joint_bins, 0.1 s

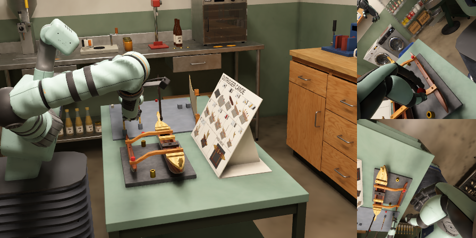R joints 66 124 -41 92 -59 123 -94, 404 -386 318, 31 93 -20, -42 -5 -90, 20, tips 13 23 105, 20 55 105, 5 56 105. L joints 98 62 -55 129 124 -77 28, 381 35 154, -2 5 -100, -7 100 5, 8, tips 13 -27 104, 20 -47 105, 5 -48 105. Torso joints 133. Base. Camera 329 -1427 626, 16 93 -32, 98 -19 -5

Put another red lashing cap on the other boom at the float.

128 128 128 128 128 128 128 64 128 128 128 128 128 128 128 128 128 123 121 124 127 117 131 127 0 128 128 128 128 128 128 128 128 128 128 128 128 128
